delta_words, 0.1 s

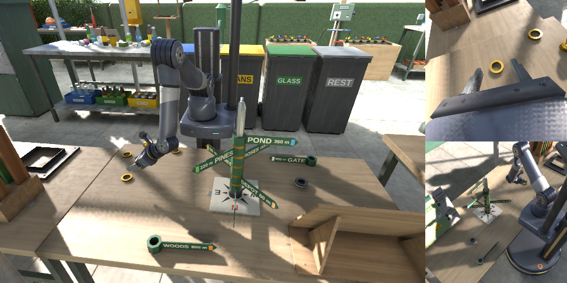R -354 633 816, -78 59 21, 21 -6 97, 65. Base. Camera 729, 0 54 84, 100 0 0

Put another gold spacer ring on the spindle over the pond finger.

R left 22 down 19 near 1 tipnear 4 cw 3 tipright 2 B500500500
